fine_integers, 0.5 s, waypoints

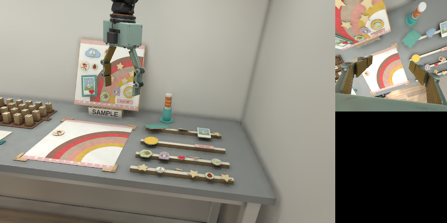R 639 -473 193, -1 2 -100, -49 -87 -1, 139. Camera -198 -687 464, 92 3 -39, 6 -99 8
63851,-47269,19274,-30217,7916,161,13942

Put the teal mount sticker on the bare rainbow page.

68677,-61804,17308,-31446,857,-97,13941
